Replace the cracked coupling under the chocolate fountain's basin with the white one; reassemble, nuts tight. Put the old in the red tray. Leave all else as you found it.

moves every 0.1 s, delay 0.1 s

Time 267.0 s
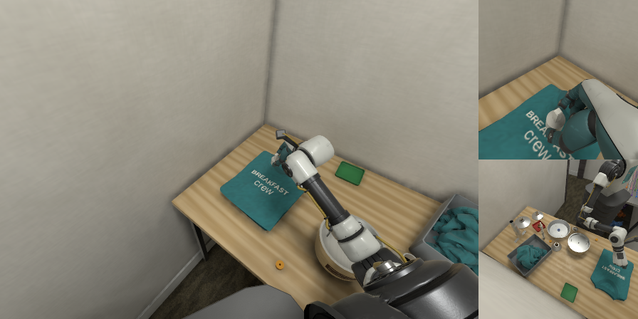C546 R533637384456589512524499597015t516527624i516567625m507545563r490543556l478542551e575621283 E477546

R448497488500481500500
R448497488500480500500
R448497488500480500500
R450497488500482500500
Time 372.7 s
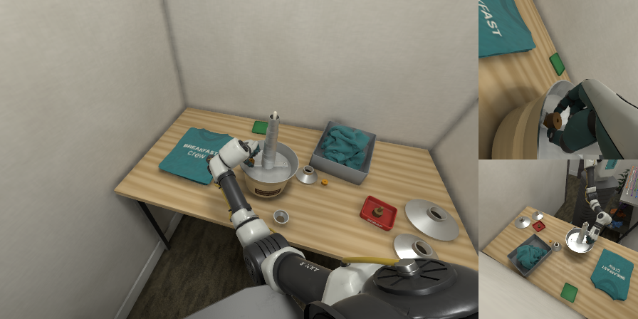C546 R513651397537593506519487597012t513528624i516564625m507544565r491541557l479540552e514617298 E477546

R500498502504548506500
R500497502504540504500t504511498i501491498m500500499r500501500
R500497501503525502500t501501500i500499500m500499501r501500500l500499501
R499497500501505500500t501498500i500502500
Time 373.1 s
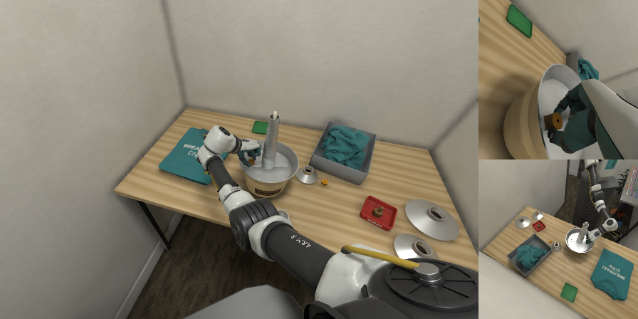C546 R514651398529595490571486569013t512527624i516564625m507544563r490541557l479541551e509603310 E477546

R498498499498482498500t501497500i500504500r500499500
R498499498497466496500
R499499496497456494500i500502500
R499498495497451493500t501499500
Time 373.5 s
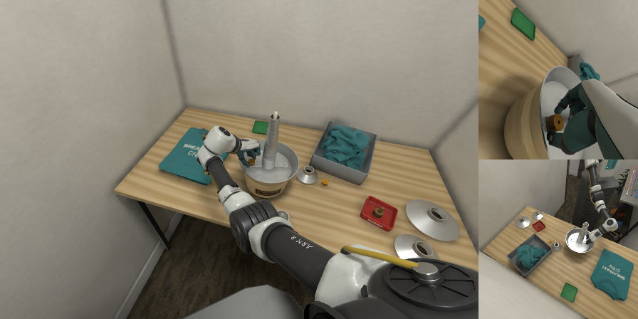C546 R513651397532594494555486582017t513524624i516567625m507544564r491541557l478540552e511610304 E477546

R500498495499449492500
R500498495500448492500t501499500m500500502r500500502l501500501
R501499495502449492500t501499500i500502500m500500506r500500504l501499503
R501499495503450493500m500500506r500499503
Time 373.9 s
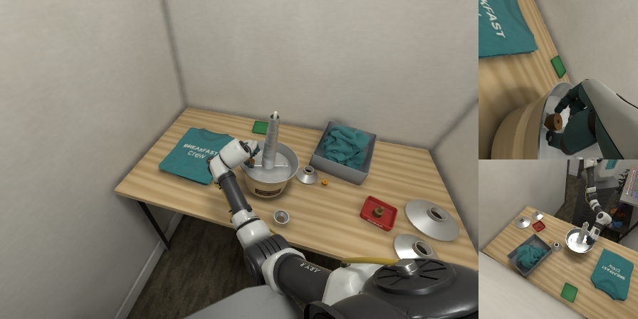C546 R513651397538590521479487597018t514523624i516568625m507544565r491540558l479540553e523625288 E477546

R502499495504452493500i499503500m500500506r499500506l499501504
R502498496505454494500t501500500m500500505l500500504
R502499497505456496500t501505500i499497500r500500505l500500504
R502499497505458497500i500497500
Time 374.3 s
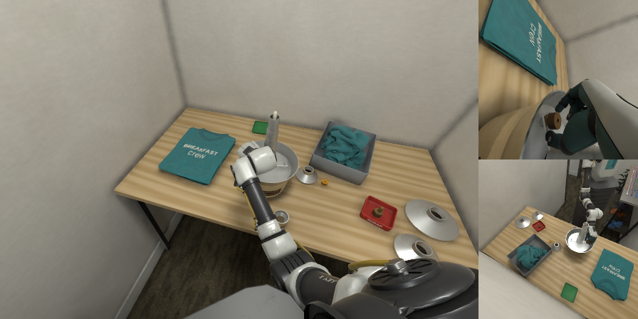C546 R513651397527586545429486569020t514522624i515571625m507543572r490540563l478540557e536628285 E477546

R503499497505460498500
R503500500503472499500t499505500i500497501
Rt499499500
R498500500498509501500i500496500
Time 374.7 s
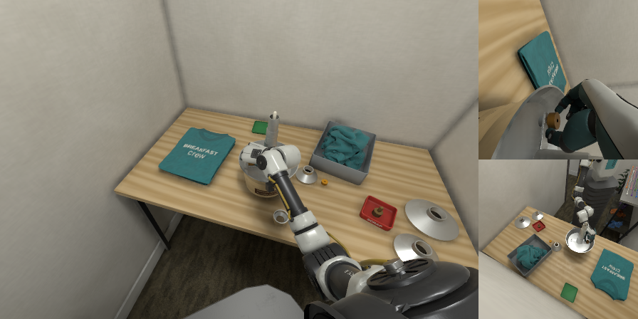C546 R513650397503581558404486523015t515526624i515568625m507543574r491540566l479539559e553626289 E477546

R496499500495528502500t500506499i501495499
R495499500494538503500t502514497i502488496m500500497r500500497l500500498
R496498501494542503500t503521494i503482494l501500497
R496498502495544504500m500500497
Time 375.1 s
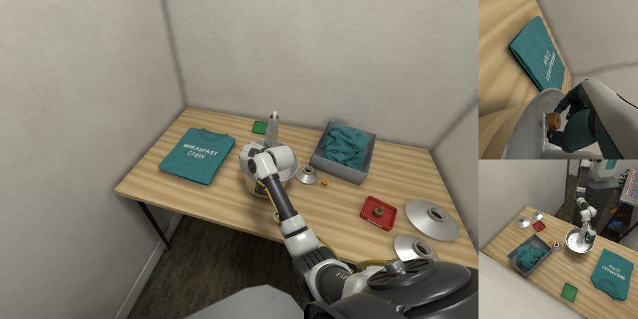C546 R513651397516584551414486550012t513527624i516565625m507543573r491540565l479539559e544628286 E477546

R497498502496546505500t504521494i502482494m500500497r500500497l501501497
R497498502497548506500t505520494m500500497
R497498503497549506500m500500497r500500497l500500498
R497498503498551507500i503483494m500500497r500500497l500500498
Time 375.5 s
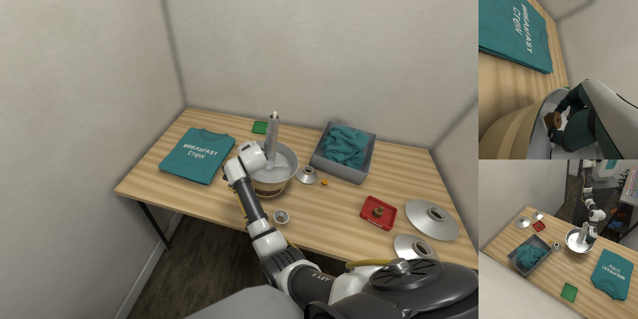C546 R513651397535589529461486591011t512528624i515564625m507543569r491540561l479540555e526626287 E477546

R498498503500552507500
R499498503502552507500i503484495m500500497r499501497l500501498
R499497503503550506500
R500497503504548506500
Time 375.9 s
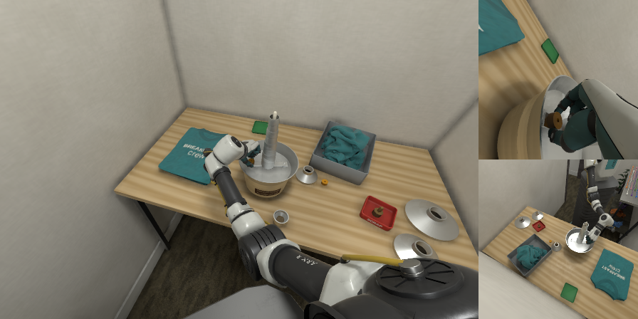C546 R513651397536593502529487595011t511528624i516564625m507544566r491540559l479540553e514617298 E477546

R500497502504537504500t508520494m500501498r500501499l500501499
R500497501503519502500
R499497501501506500500
Rt509519494i502485495m500501499r500501499
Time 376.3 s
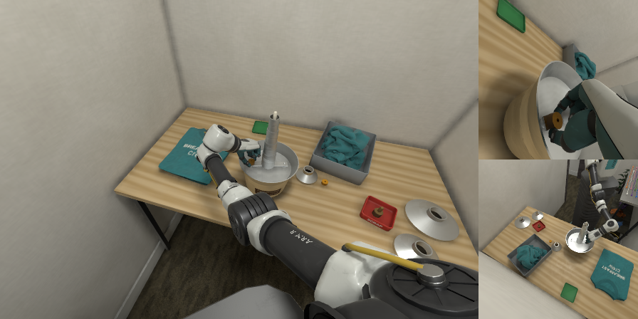C546 R514651397528595490571486569011t511528624i516564625m507544563r490541557l478541552e509604309 E477546

Rt509519495
R499497501501501500500t506514497i501489497
R499497501501503501500t502505499i501496499
Rt499499500i500501500m500499501r500499501
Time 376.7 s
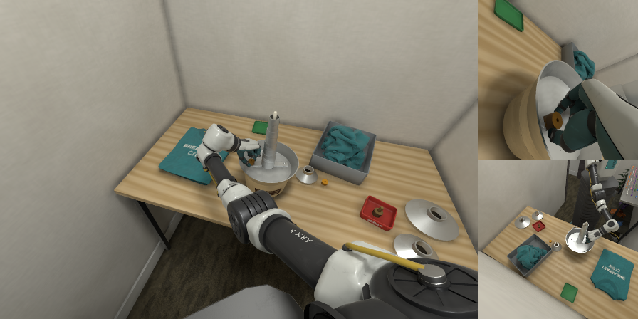C546 R514651397528595489572486568013t512527624i515564625m507545562r490542556l478541551e509604310 E477546

R498497500499489499500t500497500i501503500
R498497499498471497500t500496500i500505500
R498498497497459495500
R499498495498453493500i500502500
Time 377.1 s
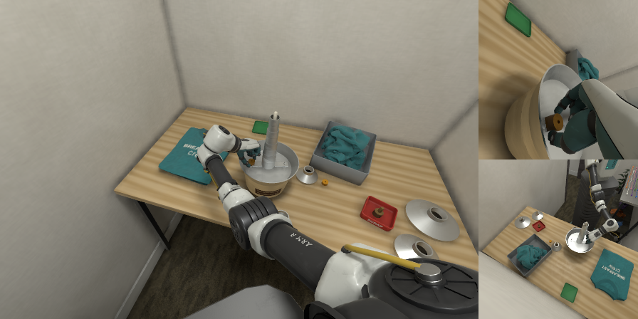C546 R513651397532595494554487583018t511523624i516568625m507544563r490541557l478541551e512613301 E477546

R499499495499450492500t502499500m500500502r500500502l500499501
R500499495500448492500t503499500i500501500m500500506r500500504l500499504
R501498495501448492500m500499507r500499503l500499503
R501498495503449492500t502500500m499499507r500499506l501498503
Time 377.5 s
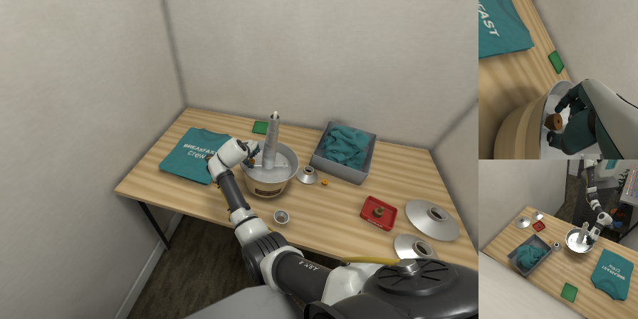C546 R513651397538591514495486599020t512522624i516570625m507544566r490541559l478541553e519622291 E477546

R501499496504451493500i499501500m499500505l501498503
R502499496505454494500t501500500r500501503
R502499496505456495500t501505500i499497500m500500502r500501502l500500504
R502499496505458496500
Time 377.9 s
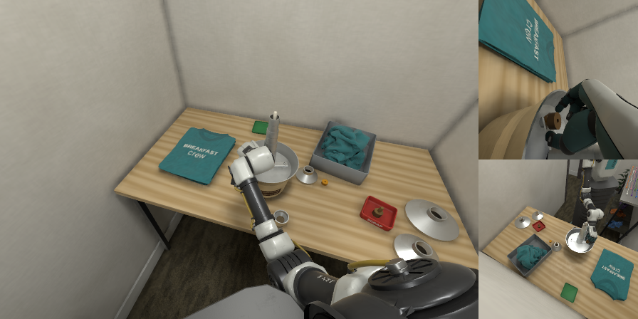C546 R513651397525585545428486567021t514522624i515571625m506543573r490540564l479538557e539629285 E477546

R503499497505459497500t501505500m500500501
R503499499504466499500t499505500i500496500
R502499500502481500500t500499500i500496500
R499499500499500501500t500502500i501499500
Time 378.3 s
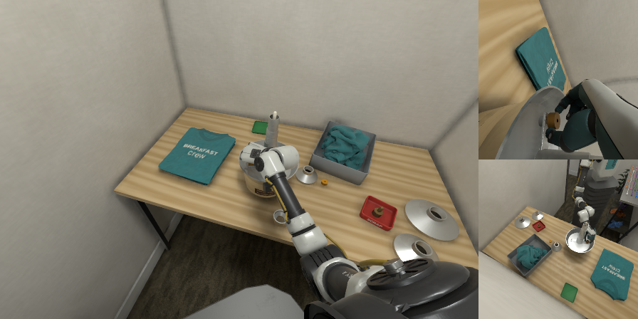C546 R513650396502581559404486523014t515527625i515568625m506543574r490541566l479539560e554626289 E477546

R497500500496521501500t500509498i501492498m500500499r500500499l500500498
R496499501494534502500t501517495i502485495m500500497r500500497l501500497
R495498501494541503500t502519494i502483494
R496498502494543504500t504519494m500500497r500500497l501501497
